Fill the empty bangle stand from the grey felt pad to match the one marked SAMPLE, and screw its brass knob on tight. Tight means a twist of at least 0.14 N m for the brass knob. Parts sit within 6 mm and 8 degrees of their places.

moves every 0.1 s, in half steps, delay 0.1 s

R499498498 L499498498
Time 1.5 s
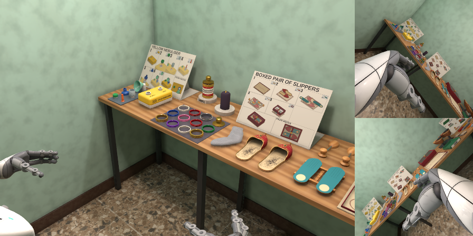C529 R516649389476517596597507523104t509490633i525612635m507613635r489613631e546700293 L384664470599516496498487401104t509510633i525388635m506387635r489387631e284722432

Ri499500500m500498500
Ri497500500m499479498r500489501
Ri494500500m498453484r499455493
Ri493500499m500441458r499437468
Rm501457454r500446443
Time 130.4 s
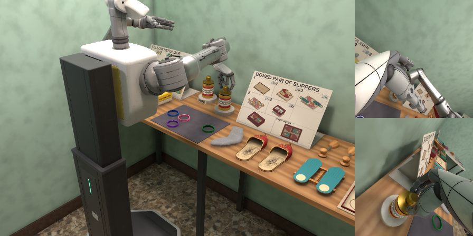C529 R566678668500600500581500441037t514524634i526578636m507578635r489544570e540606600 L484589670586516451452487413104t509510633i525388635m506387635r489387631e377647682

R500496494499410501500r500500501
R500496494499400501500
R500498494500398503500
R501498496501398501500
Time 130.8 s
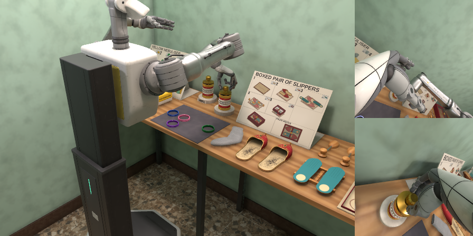C529 R566678667500600499600500503038t514524634i526578636m507578635r489544571e556597588 L484589670586516451452487413104t509510633i525388635m506387635r489387631e377647682

R501498496501398501500
R501498496501398501500
R501498496500398503500
R501498496500402503500
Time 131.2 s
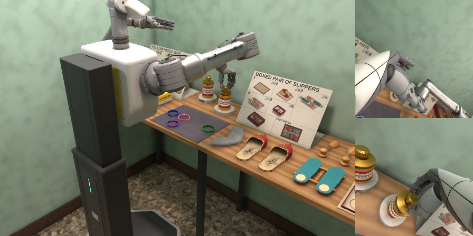C529 R566678667501600499573500569038t514524634i526578636m507578635r489544571e568592573 L484589670586516451452487413104t509510633i525388635m506387635r489387631e377647682

R503498497503408503500
R504498499503424503500
R507498499503456503500
hold
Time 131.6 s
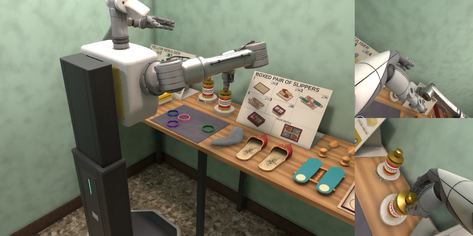C529 R567678667501600499522501598038t514524634i526578636m507578635r489544571e576598562 L484589670586516451453487413104t509510633i525388635m506387635r489387631e377647681

hold
hold
Rt500503500i500496500m500498500
Rt501505500i500493500m500495500
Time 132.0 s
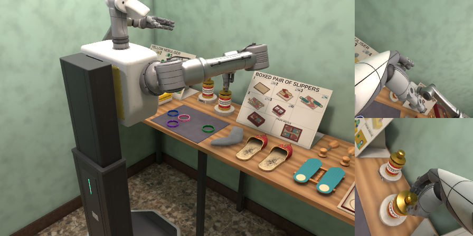C529 R567678667500600500519500598037t514524634i526578636m507578635r489544571e577601561 L484589670586516451452487413104t509510633i525388635m506387635r489387631e377647681

Rt501505500
Rt501505500i500493500m500495500
Rt501504500i500498499m500495500
Rt500499500m500495500
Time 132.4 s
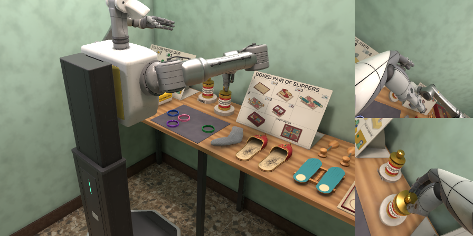C529 R567678667500600500520500598027t515529634i526572636m507572635r489544571e577601560 L484589670586516451452487413104t509510633i525388635m506387635r489387631e377647681

Rm500498500
Rt501509498i499492499m500497499r500500499
Rt502520494i498487497m499492496r500500497
Rt502522494i498486497m499491496
R499498496500510500500t502521494m499491496r500500497
R496500496500540500500t502520494r500500497e488484522
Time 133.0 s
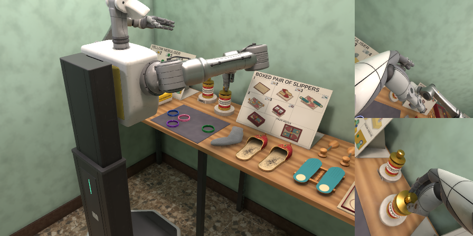C529 R567678667500600500520500598024t515530634i526571636m506569635r489544569e577601560 L484589670586516451452487413104t509510633i525388635m506387635r489387631e377647681

R496502496500568500500t502521494i497486496r500500497
R496502499500588500500t502522493i497485495m500491497r500501497
R496504499499600499500t502525491i497483494m500490496r500501497
R496504499500606497500t502528490i497482494m500489496r500501497
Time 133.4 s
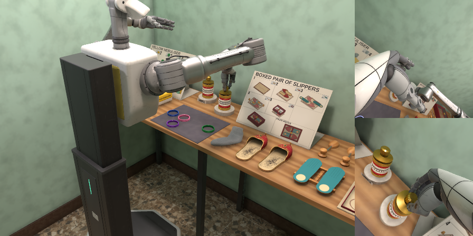C529 R567678667499600500557501582023t515530634i526571636m506568634r489544565e573595566 L484589670586516451452487413104t509510633i525388635m506387635r489387631e377647681

R496506499500608497500t502528490r500501497
R496506499499608499500t502528490i497483495m500490496
R496508501497608500500t502528490r500501498
R496508501499608499500t502528490r500501499
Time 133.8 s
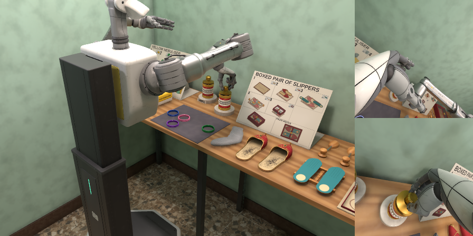C529 R567678667499600501598501520022t515530634i526570636m506568634r489545562e562595582 L484589670586516451453487413104t509510633i525388635m506387635r489387631e377647681

R496510501499608499500t502528490r500501499
R497512503499596499500t502528490
R497512503500582500500t503528490i497484495
R499512501500564500500t503528490
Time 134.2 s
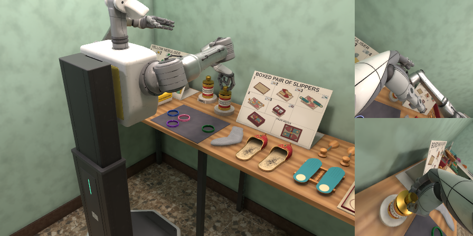C529 R566678667500600500586500450023t515530634i527570636m506568634r489547560e545604597 L484589670586516451453487413104t509510633i525388635m506387635r489387631e377647681

R500512500500546500500t503528490
R500512497500528500500t503528490
Rt503529490
Rt503529490m500488495
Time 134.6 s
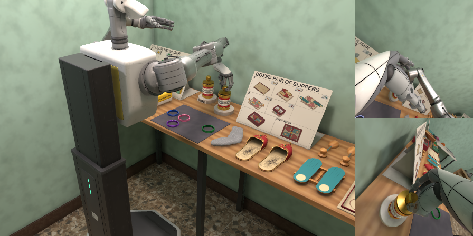C529 R566679668500600500564500423023t515530634i527570636m506569634r489547560e529611606 L483589670586516451453487413104t509510633i525388635m506387635r489387631e377647682

R502510493t503529490i497485495
Rt503529490
R500500494t503529490
Rt503529490
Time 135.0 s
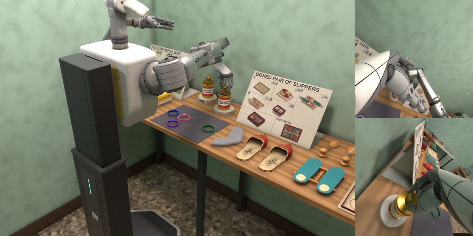C529 R566679668500600500563500422023t515530634i527569635m507569634r489547560e527612606 L484589670586516451452487413104t509510633i525388635m506387635r489387631e378647682

R500500494t503529490
Rt503529490
Rt503529490
R499498493500500500500t503529490
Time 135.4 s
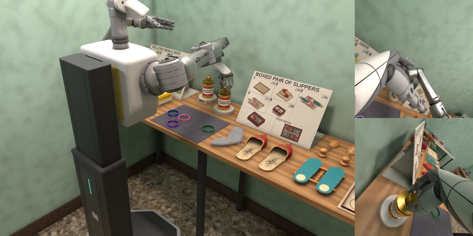C529 R566679668500600500563500422023t515530634i527569635m507569634r489547560e528611606 L484589670586516451452487413104t509510633i525388635m506387635r489387631e377647682

Rt503529490
Rt503529490
Rt503529490
Rt502518495i498491498m500493498
Rt500503500i500498500m500499500
Rt500499500i500501500m500501500
hold
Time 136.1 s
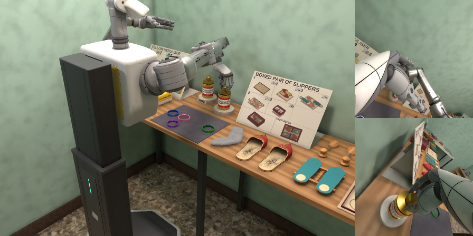C529 R566678668500600499563499423025t515528635i527570636m507570635r489547560e528611606 L484589670586516451452487413104t509510633i525388635m506387635r489387631e377647682

Rt500500499i500501499m500501499
Ri500501500
Rt500497500i500504500m500504500
Rt499494500i499507500m500507501r500498504
Rt499496500m500508501r500497507
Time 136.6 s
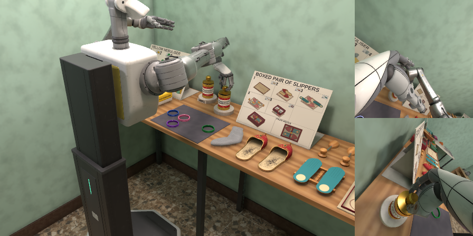C529 R566679668500600499563499422029t515527634i527572636m507572634r489547560e528611606 L484589670586516451452487413104t509510633i525388635m506387635r489387631e377647682

Ri499503500m500503501r500498508
Rt500501500r500499506
Rr500500504
hold
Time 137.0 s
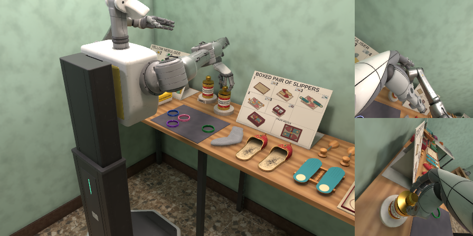C529 R566679668500600499563500422039t514523634i526578636m507578636r489544568e528611606 L484589670586516451452487413104t509510633i525388635m506387635r489387631e377647682

Rr500500502
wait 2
R499502493501480501500
R500506492501460501500
R503504489500448500500
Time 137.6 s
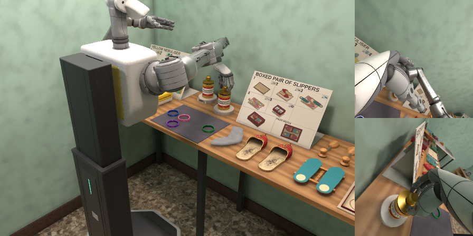C529 R566679668500600500567500425038t514524634i526578636m507578636r489544571e531610605 L484589670586516451452487413104t509510633i525388635m506387635r489387631e377647682

R502498493500444500500
R497494497501440501500
R497492497501440501500
R499494496499440501500
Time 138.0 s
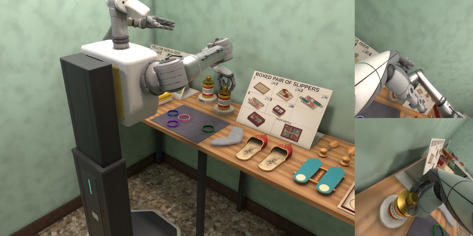C529 R566680668500600500590500457038t514524634i526578636m507578636r489544571e547603596 L484589670586516451452487413104t509510633i525388635m506387635r489387631e377647682

R501494496500440500500
R500494497501440501500
R500494497501440501500
R500494497500440500500
